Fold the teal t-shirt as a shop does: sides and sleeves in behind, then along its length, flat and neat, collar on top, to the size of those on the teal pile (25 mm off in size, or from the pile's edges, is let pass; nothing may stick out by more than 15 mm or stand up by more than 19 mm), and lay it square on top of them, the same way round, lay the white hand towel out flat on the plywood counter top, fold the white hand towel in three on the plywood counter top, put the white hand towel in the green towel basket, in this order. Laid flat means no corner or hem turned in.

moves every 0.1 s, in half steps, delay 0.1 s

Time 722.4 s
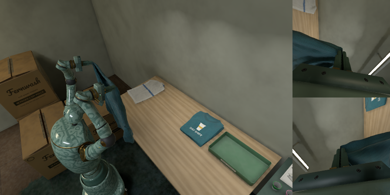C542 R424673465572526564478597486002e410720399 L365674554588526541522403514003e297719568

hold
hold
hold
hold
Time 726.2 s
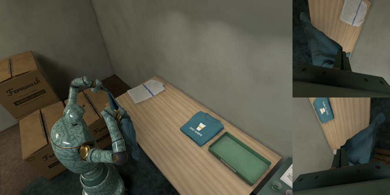C542 R432754471545576547436564458002e424748385 L374754560560576523564436543003e290746586

R545536530499500503500 L543536531498500501500
R542532529 L542532529499500503500
R542528527498500501500 L540528527
R539524526 L539524526500500500500
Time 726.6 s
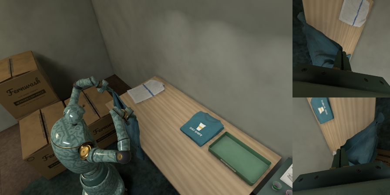C542 R442762478544577545435562457002e428754390 L384762566559578522565438543003e295751587

R534520523501500502500 L535520525
R529516520 L530516522500500500500
R518508511500500500500 L518510511
L505502503500500500500
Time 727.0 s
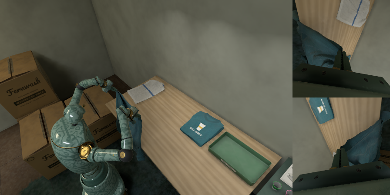C542 R449766482543578545434562457002e430757394 L390766571559578522566438543003e300754588

hold
hold
hold
hold
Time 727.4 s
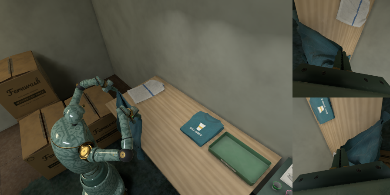C542 R449766482543578545434562457002e430757394 L390766571559578522566438543003e300755588

hold
hold
hold
hold
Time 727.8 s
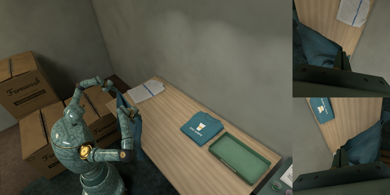C542 R449766482543578545434562457002e430757394 L390766571559578522566438543003e300754588

B503500500
B506500500
B509500500
B511500500
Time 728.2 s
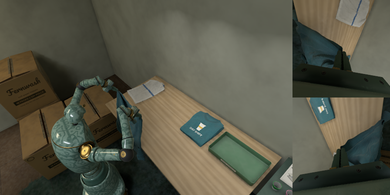C542 R451766483543578545434562457002e431757395 L392766572559578522566438543003e301755589

B513500500
B515500500
R500500500 B518500500
B520500500
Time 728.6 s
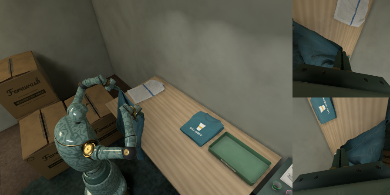C542 R456766487543578545434562457002e437757399 L398766576559578522566438543003e307754593

B521500500
B522500500
B523500500
B524500499
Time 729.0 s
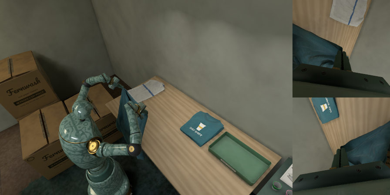C542 R464766492543578545434562457002e445757404 L406766581559578522566438543003e315754598

B525500499
B525500500
B525500500
L497498499 B524500500
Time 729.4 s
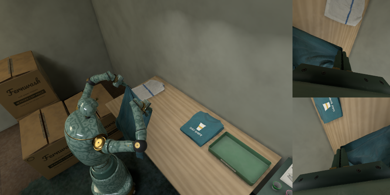C542 R474766498543578545434562457002e454757410 L415766587559578522566438543003e325754604

B524500500
B523499500
B521499500
B519500500
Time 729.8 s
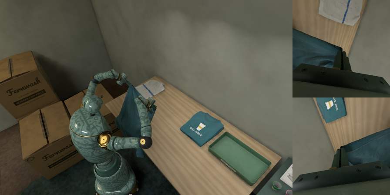C542 R483766504543578545434562457002e463757415 L424766593559578522566438543003e333754610

B517500500
B515500500
B514500500
B511500500
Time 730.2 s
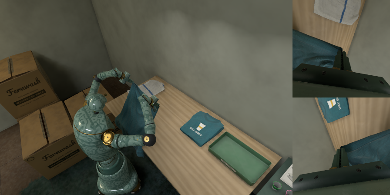C542 R488766507543578545434562457002e469757419 L430766596559578522566438543003e339754613

B508500500
B505500500
B503500500
hold
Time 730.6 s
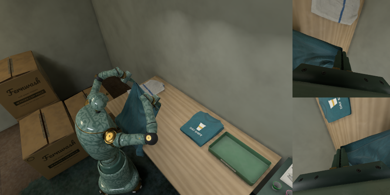C542 R490766509543578545434562457002e471757421 L432766598559578522566438543003e341754615

hold
hold
hold
hold
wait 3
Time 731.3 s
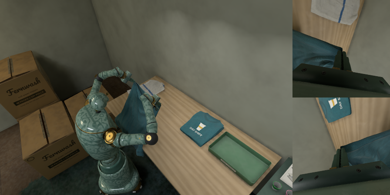C542 R491766509543578545434562457002e471757421 L432766598559578522566438543003e341754615

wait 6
R511506507 L511506507
R526516515 L526516515
R536524522 L536524522
R539526526 L539526526
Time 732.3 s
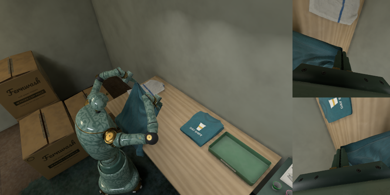C542 R495769512543578545434561457002e472759423 L437769601559578522566439543003e344757615

R542530527 L540530527
R542534529 L542534529
R547540529 L547540529
R547544529 L547544529
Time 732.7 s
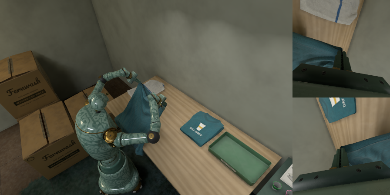C542 R505777519543578545434561457002e474765429 L447777607559578522566439543003e351762615

R547548529 L547548529
R544550528 L544550528
R542552527501500497500 L542554529501500497500
R539554526503500497500 L540556527503500497500
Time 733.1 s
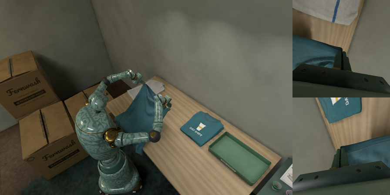C542 R516789525543578545434562457002e475772435 L457789614559578522566438543003e357769613

R537554524503500497500 L537554524
R534554521 L534554521501500497500
R529550520501500497500 L529550518501500497500
R524546518 L522546516503500497500
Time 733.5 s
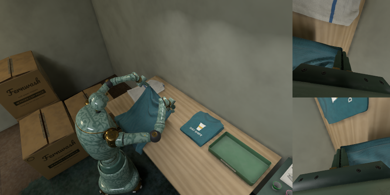C542 R524801530544577546435563457002e475779440 L465801619560577523565437542003e362776612

R519540513501500497500 L519540513
R515534508 L516532510
R509518503 L508518504499500498500
R501504502
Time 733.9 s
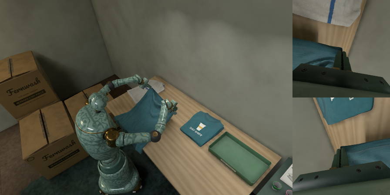C542 R527808533545576547436564458002e475783442 L469808622561576523564436542003e364780611

hold
R497498499
L500498500
hold
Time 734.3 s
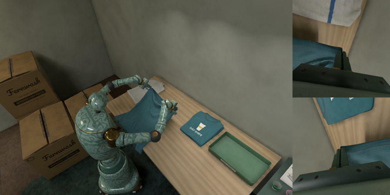C542 R527808533545576547436564458002e475783442 L469808622561576523564436542003e364780611

hold
hold
B501500500
B503500500
B506500500
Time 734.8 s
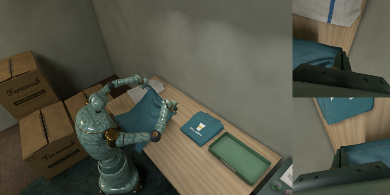C542 R527808533545576547436564458002e475783442 L469808622561576523564436542003e364780611

B508500500
B511500500
B513500500
B514500500
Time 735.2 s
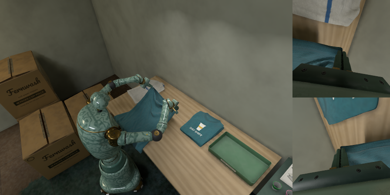C542 R531808535545576547436564458002e479783445 L473808624561576523564436542003e368780613

B516500500
B518500500
B518500500
B519500500
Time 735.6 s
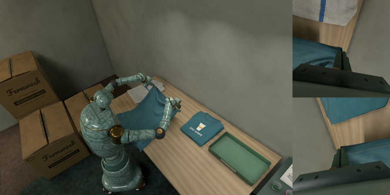C542 R538808540545576547436564458002e486783449 L479808629561576523564436542003e375780618

B520500500
B521500500
B520500500
B520500500
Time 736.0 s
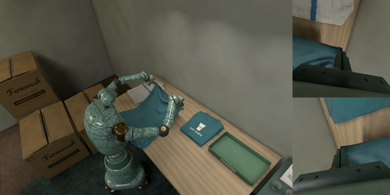C542 R545808545545576547436564458002e493783454 L487808634561576523564436542003e382780623

B519500500
B518500500
B517500500
B516500500
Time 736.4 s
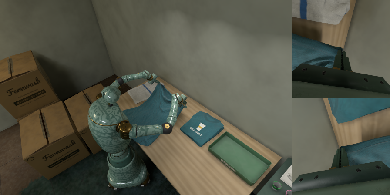C542 R552808549545576547436564458002e500783459 L494808638561576523564436542003e389780627

B514499500
B512499500
B510500500
B508501500
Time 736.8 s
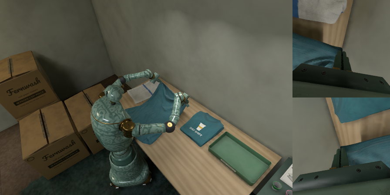C542 R557808552545576547436564458002e505783461 L499808641561576523564436542003e394780630

B505500501
hold
hold
hold
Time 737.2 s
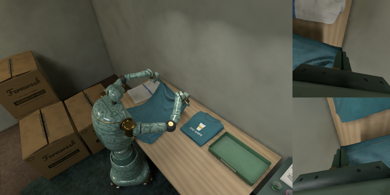C542 R558808553545576547436564458002e506783462 L499808642561576523564436542003e395780631

hold
hold
hold
hold
hold
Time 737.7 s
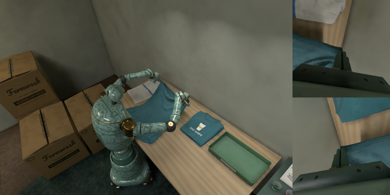C542 R558808553545576547436564458002e506783462 L499808642561576523564436542003e394780631

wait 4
R508510504 L508510506
R518524509501500497500 L518524511
R523536514 L528536515501500497500
R525542513501502497500 L528542516503502497500
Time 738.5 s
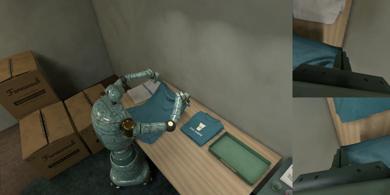C542 R560812554546576547436565458002e505785465 L502812643561576523564436542003e398782629

R526548515503502497500 L528548516503502497500
R528556516503502495500 L529558518503500497500
R526564515503502495500 L529564518503500495500
R523568514503502495500 L526568515503500495500
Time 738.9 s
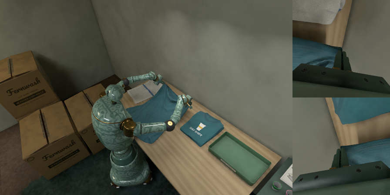C542 R567824558548574547437567459002e504791470 L509824647563574524563434540003e403789624

R523572512503500495500 L523570512505500494500
R520574511503500495500 L520572511505500494500
R518572509505500494500 L518572509503500495500
R513566509505500494500 L513568509503500495500
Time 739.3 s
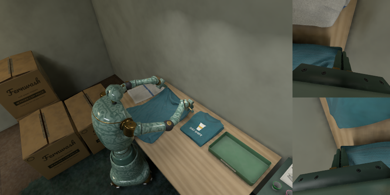C542 R572840561550571549439569461002e500798477 L514840651565571525561430539003e409796618

R510558505503500495500 L510558505503500495500
R508548504 L506546505503500497500
R503526501501500497500 L503526501
L500508500
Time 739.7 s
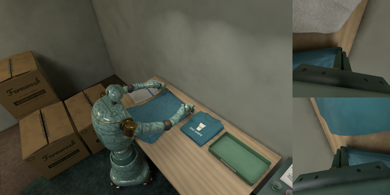C542 R574852562552569550441572462002e498802481 L516852652567569526559428538003e412801613

hold
hold
hold
hold
R499490503 L501488497
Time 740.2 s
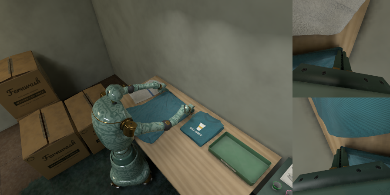C542 R574853562552569550442572462002e498803481 L517853652567569527559428538003e413801613

R495482506 L505480494
R493476511500502500500 L505476490
R491474513 L508474485
R489474518 L510474484
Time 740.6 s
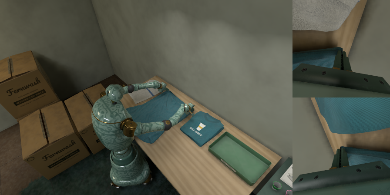C542 R573849564553569550441572463002e498801481 L518849650567569527559428538003e413799614

R486474521 L512474479
R481474527 L516474472
R479476534 L522476464
R474480539 L525480459501500497500e520488490
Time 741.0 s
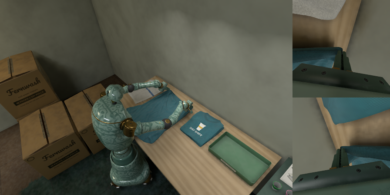C542 R570844569553569550441572463002e498799485 L521844645567569527559428538003e415797613

R470486545 L528486456
R468498545e488490535 L528498454
R470510545501498502500e484494536 L529508453498502501500
R473516540 L526516456497502499500
